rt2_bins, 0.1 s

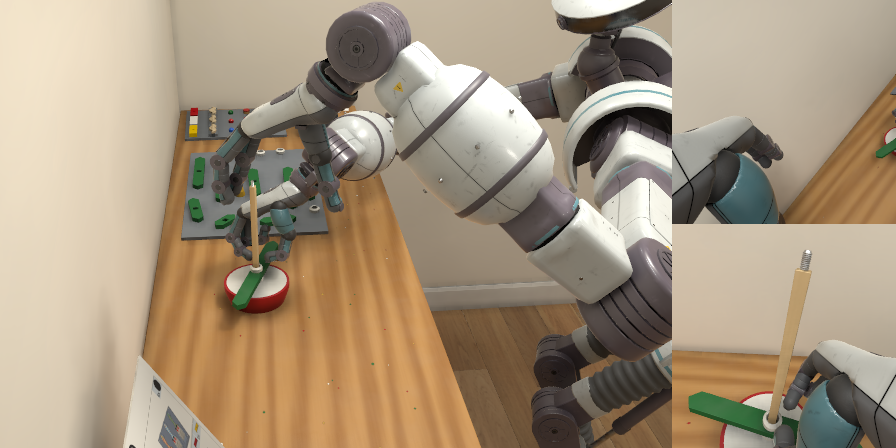R 745 292 75, 1 37 -93, 100 -1 0, 11, tips 24 35 133, 26 78 136, 9 55 83. L 575 644 421, 0 0 -100, -100 0 0, 119, tips 21 14 152, 30 -130 154, 6 -130 154. Base. Camera 276 1542 904, 21 -85 -49, -97 -25 1

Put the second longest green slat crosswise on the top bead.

0 130 111 130 128 128 130 213 128 128 128 128 128 128 128 128 130 128 128 128 128 128 128 0 128 128 128 128 128 128 128 128 128 128 128 128
